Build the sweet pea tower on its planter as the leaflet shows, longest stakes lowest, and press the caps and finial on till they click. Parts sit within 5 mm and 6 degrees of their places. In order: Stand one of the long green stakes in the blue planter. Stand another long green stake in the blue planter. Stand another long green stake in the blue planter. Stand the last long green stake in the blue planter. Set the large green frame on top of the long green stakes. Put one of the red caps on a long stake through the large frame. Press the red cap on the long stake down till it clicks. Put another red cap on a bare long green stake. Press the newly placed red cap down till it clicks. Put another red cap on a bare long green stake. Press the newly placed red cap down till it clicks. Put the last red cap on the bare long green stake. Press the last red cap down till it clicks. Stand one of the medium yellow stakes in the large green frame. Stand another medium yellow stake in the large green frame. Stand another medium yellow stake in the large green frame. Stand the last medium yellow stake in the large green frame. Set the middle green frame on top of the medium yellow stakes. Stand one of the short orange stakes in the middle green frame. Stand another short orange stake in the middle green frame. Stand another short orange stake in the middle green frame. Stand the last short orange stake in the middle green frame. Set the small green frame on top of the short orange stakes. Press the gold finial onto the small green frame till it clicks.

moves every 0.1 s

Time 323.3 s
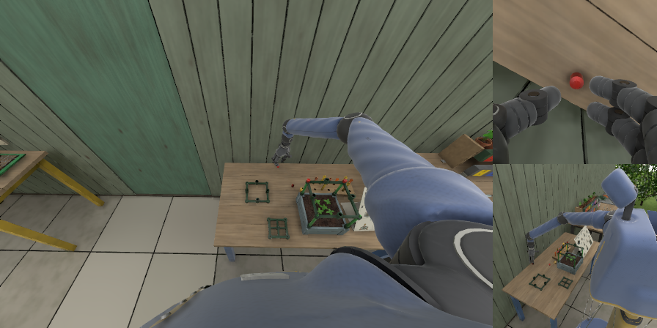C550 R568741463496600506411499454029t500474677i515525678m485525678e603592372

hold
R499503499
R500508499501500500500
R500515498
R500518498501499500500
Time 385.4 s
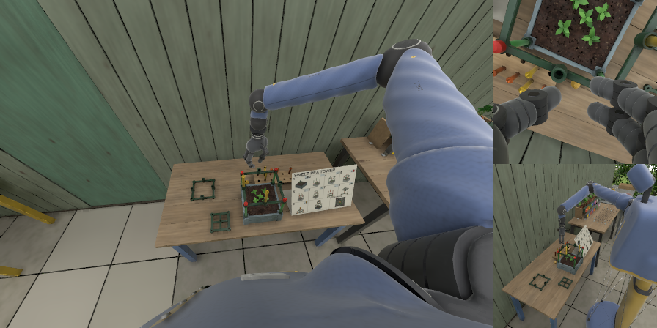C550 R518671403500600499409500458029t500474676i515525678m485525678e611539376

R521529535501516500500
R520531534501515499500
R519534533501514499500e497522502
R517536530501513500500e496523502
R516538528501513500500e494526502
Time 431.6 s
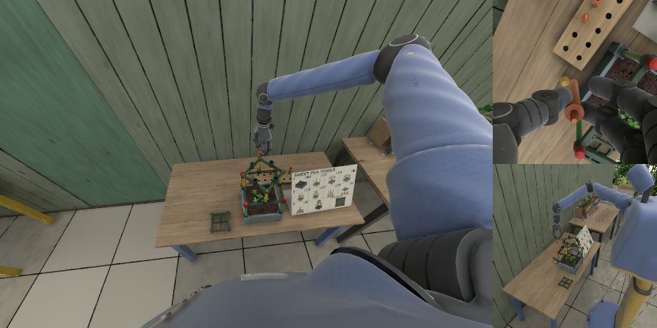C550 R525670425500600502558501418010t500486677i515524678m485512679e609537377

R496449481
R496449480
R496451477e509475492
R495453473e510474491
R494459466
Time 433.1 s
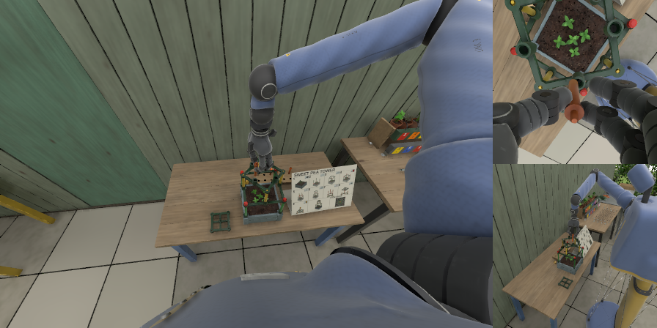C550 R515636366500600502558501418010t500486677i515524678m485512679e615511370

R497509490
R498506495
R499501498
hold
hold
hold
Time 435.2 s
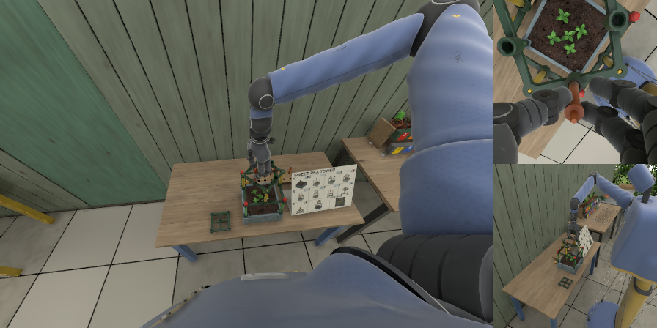C550 R515645365500600498558499418010t500486677i515524678m485512679e614517372

R499504498
R499504498
R499503499
hold
hold
hold
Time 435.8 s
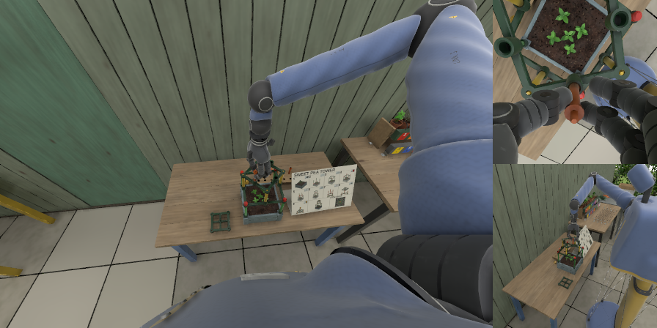C550 R515647365500600498558499418010t500486676i515524678m485512678e613518372

Rt500482499m500513500
Rt500486497m500511498
Rt500487496m500511498
Rt500493500m500509500
Rt500499502m500504501
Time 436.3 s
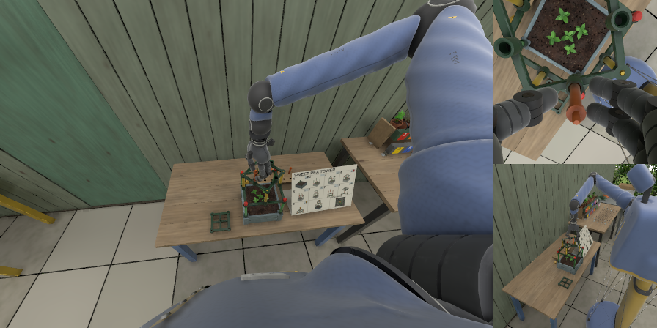C550 R515647365500600498558499418032t500470674i515524678m485525677e613518372

Rt500502503m500501501
Rt500504502m500499501
Rt500503501
hold
hold
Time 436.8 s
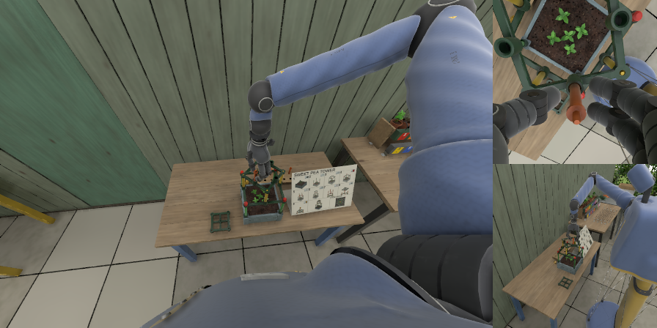C550 R515647365500600498558499418028t500474676i515524678m485525678e613518372

hold
hold
hold
hold
hold
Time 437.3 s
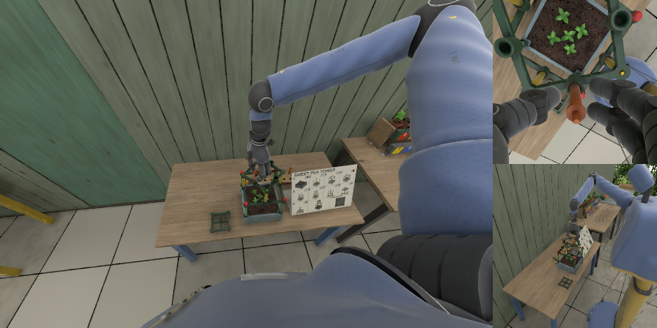C550 R515647365500600498558499418028t500474676i515524678m485525678e613518372

hold
hold
hold
R499492498
R500483498
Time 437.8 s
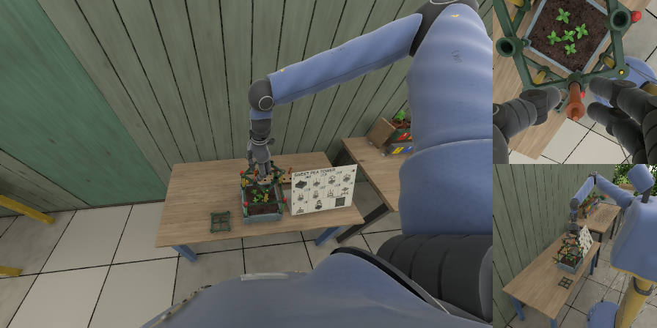C550 R515645365500600498558499418028t500474676i515524678m485525678e613517372

R500475499
R501472501
R503473508500501499500e511484491
R507479515500503499500e512488491
R510490521500504499500e514498493
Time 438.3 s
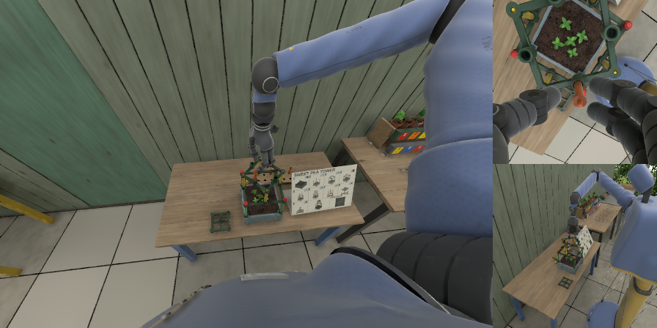C550 R518633370500600498555498417028t500474676i515524678m485525678e617510368

R512501525500504500500e512507495
R514510530500505500500e514510496
R516514535501505500500
R519517539501506499500
R520520542501507499500
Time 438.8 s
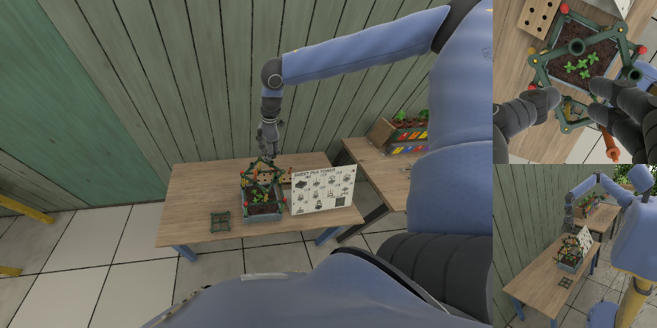C550 R527640390501600498546498411028t500474676i515524678m485525678e623514366

R520523541502507500500
R520527540502506500500e506517501
R519531537501506499500
R516534534502506499500
R514539531502505500500
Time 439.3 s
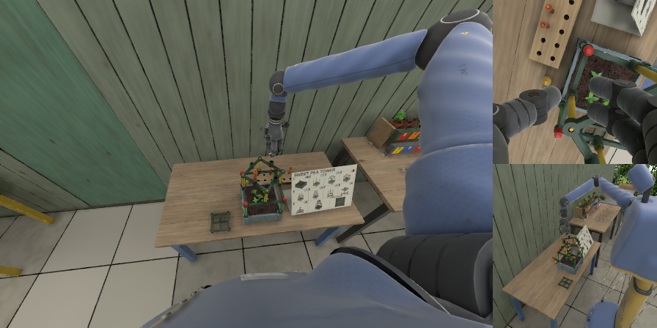C550 R538658412501600498536498407028t500474676i515524678m485525678e624524368

R513541528502504500500
R513542527502504500500e494525507
R512543526502504500500e491526508
R512543526501505500500e490527508
R512544526501505500500e489528508
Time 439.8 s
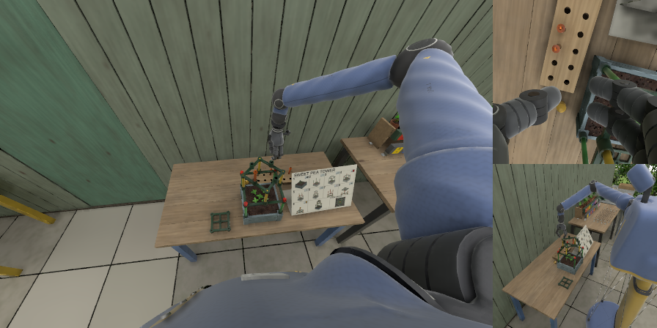C550 R546682427501600498527498404028t500474676i515524678m485525678e620538372

R512544525502504500500e486529508
R511545523502503500500
R507548518502503500500
R504549512
R502547505
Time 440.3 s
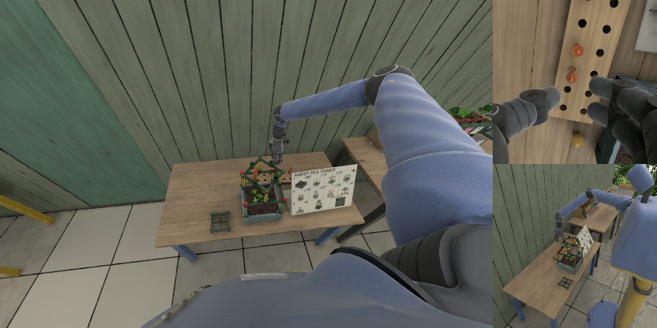C550 R551709438501600499523499403028t500474676i515524678m485525678e612555376

R499541500
R499530498
R498518498501501500500e492515501
R498507498e494507501
R498501499e495503501
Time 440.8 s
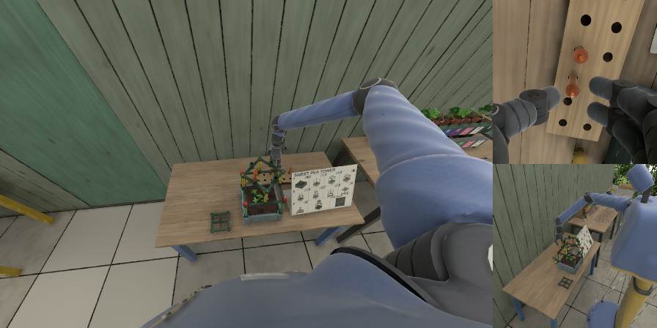C550 R551722438501600500522499402028t500474676i515524678m485525678e607564377

hold
hold
R500505499
R499512500501500501500
R499521500
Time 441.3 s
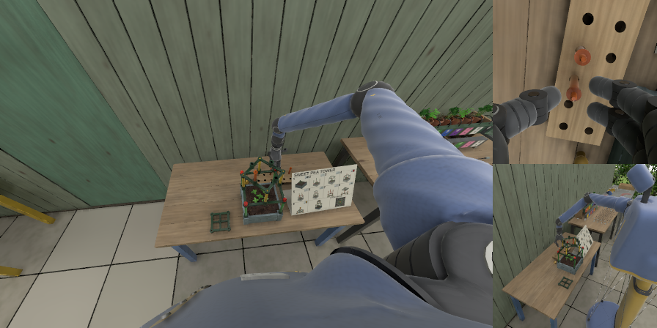C550 R551726438500600500522500402028t500474676i515524678m485525678e607566377

R499526499
R499523499
R499515499
R499506499
hold
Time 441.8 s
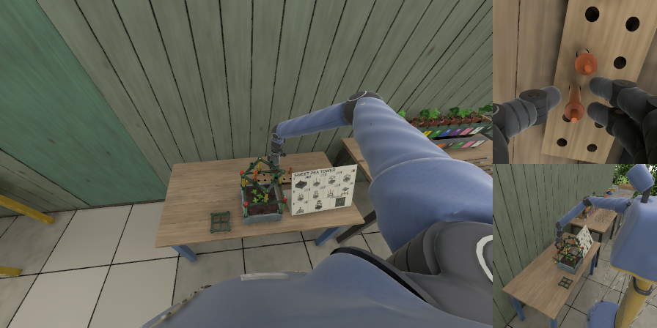C550 R550736438500600500522500402028t500474676i515524678m485525678e603574377

R500498499
hold
Rt500511500m500490500
Rt500512500m500487500
Rm500487500
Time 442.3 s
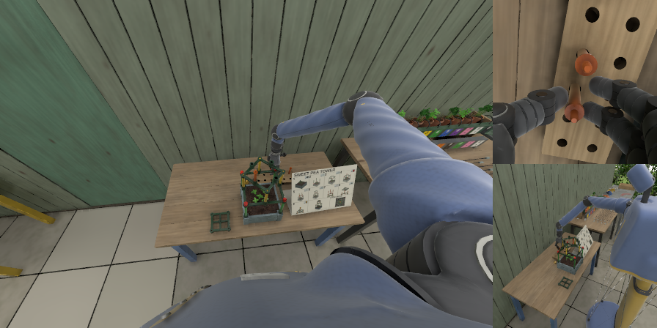C550 R551736438500600501522501402014t500483677i515524678m485516678e603574377

Rm500493500
Rt500503500m500494499
Rt500505499m500491498
Rt500507499m500489497
Rt500508498m500487496
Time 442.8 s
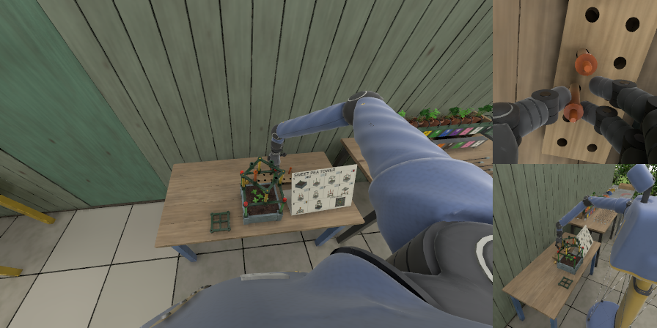C550 R551736439500600501522501402011t500485678i515524678m485513679e603574377

Rt500509497m500486494
Rt500510496m500484493
hold
hold
R499491499
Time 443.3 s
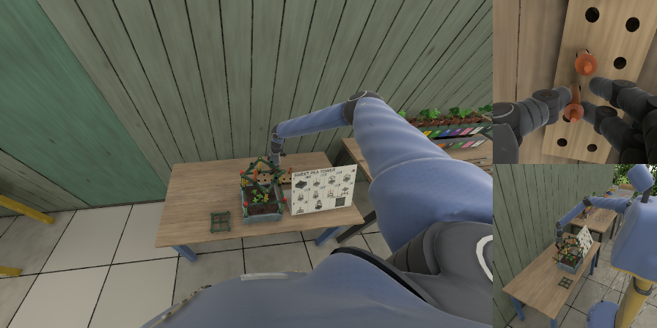C550 R551735438500600501522500402010t500485678i515524678m485512679e603574377

R499482499
R500468499
R499457498e510474500
R499448497e511467500
R499446495e513469498
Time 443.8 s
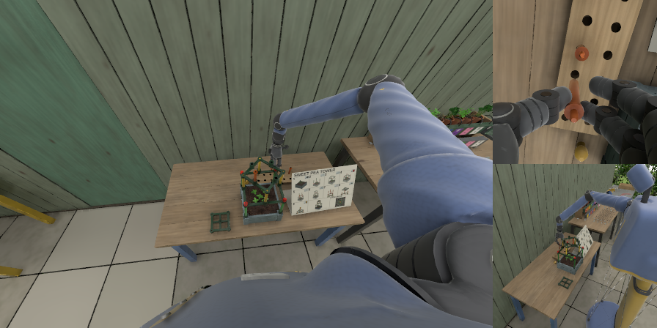C550 R551714438500600501522501402010t500485678i515524678m485512679e610561376

R498445492
R498446488
R497447483
R496449479e516471492
R496450476
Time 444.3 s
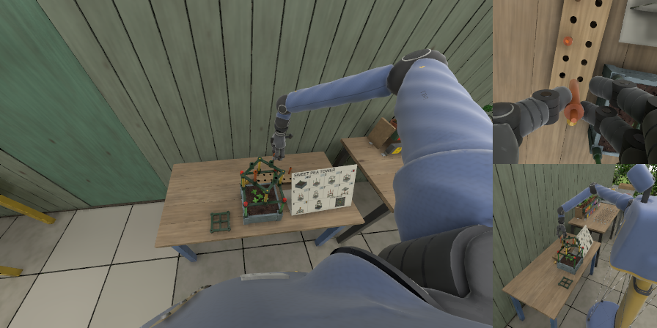C550 R549686430500600502522502402010t500485678i515524678m485512679e621544371

R495451472
R495453470
R495453469e514477489
R495454469e513478489
R495454469e514480488
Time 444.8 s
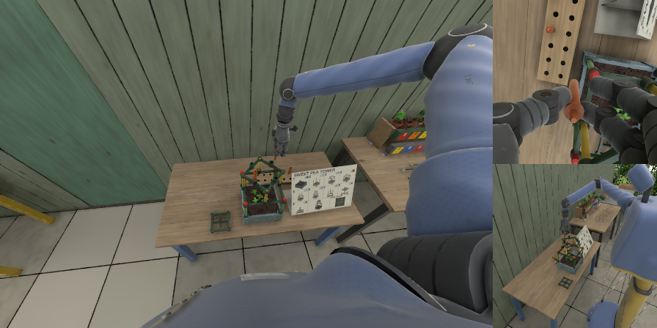C550 R547660414500600502522502402010t500485678i515524678m485512679e632530364

R495454469e512479488
R494454468e509479489
R494456466e511481488
R494460462e511484488
R493470455e510488489
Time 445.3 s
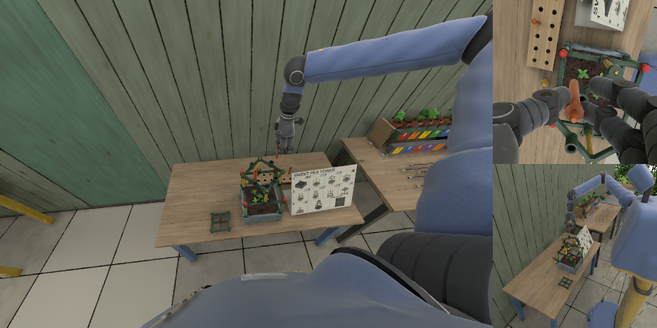C550 R545639398500600502522502402010t500485677i515524678m485512679e639518357

R492480451e508493491
R492491449e506498494
R492499449e504502497
R493503458e502504499
R495505470
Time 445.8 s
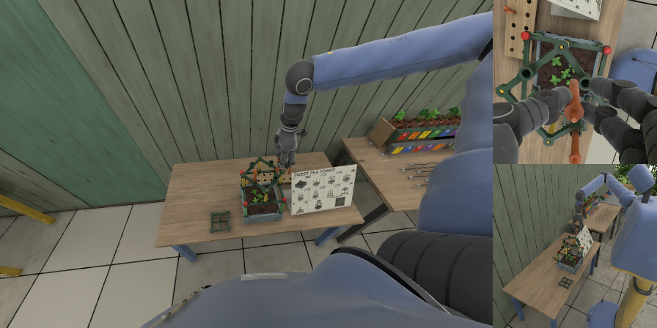C550 R541635371501600502522502402010t500485677i515524678m485512679e641515355

R496508481
R497510490
R498506495
R499501497
hold
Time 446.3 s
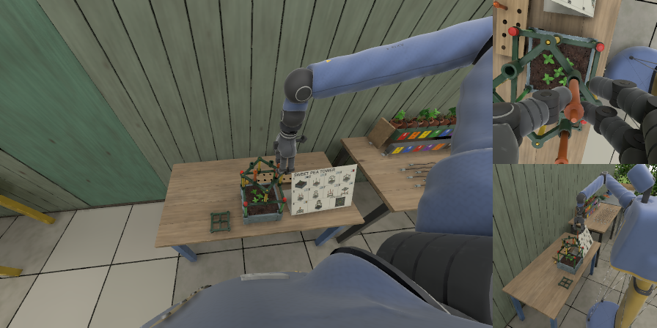C550 R541639367500600501522501402010t500485677i515524678m485512679e641518355

hold
hold
hold
R499499499
R499500500
R499501500499500500500
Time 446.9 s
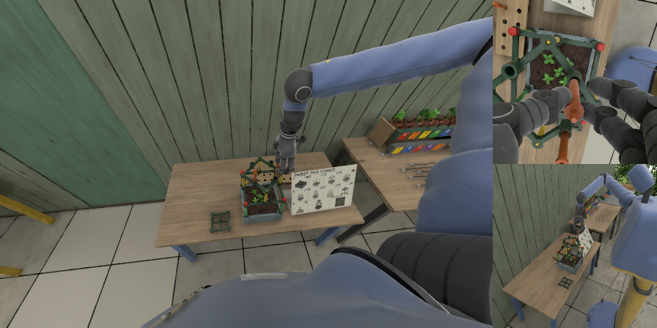C550 R541639367500600500522500402010t500485677i515524678m485512679e641518356

R498502499
R498502499
R499503499500500501500
R499504499
R500504498
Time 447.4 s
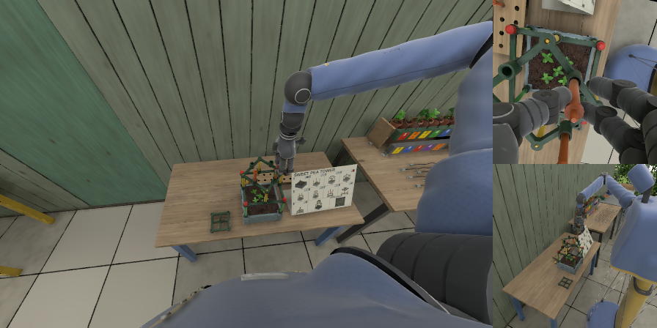C550 R541642367499600499522500402010t500485677i515524678m485512679e641520356

R499504498
R499504499
R499503499
R499503499
R499504499
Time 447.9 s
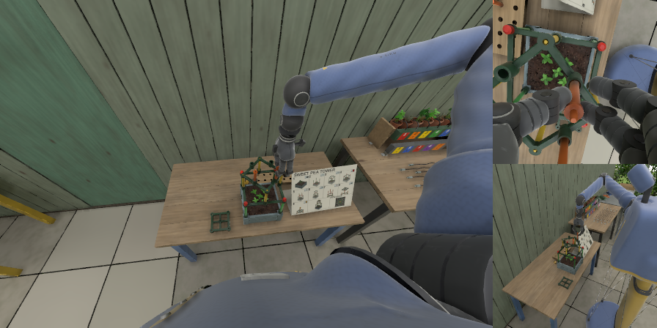C550 R541644367499600499522500402010t500485677i515524678m485512679e641521356

R499504498
R499504498
R499504499e502501499
R499502499e501500499
R499499498e503502498
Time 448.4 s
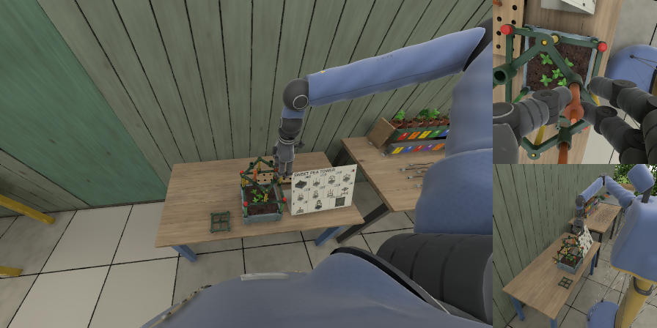C550 R541647368499600499522500402010t500486677i515524678m485512679e640522357

R499499498t500501499m500497498e503504498
Rt500501498m500496497
Rt500502497m500494495
Rt500504497m500492495
Rt500506497m500490495
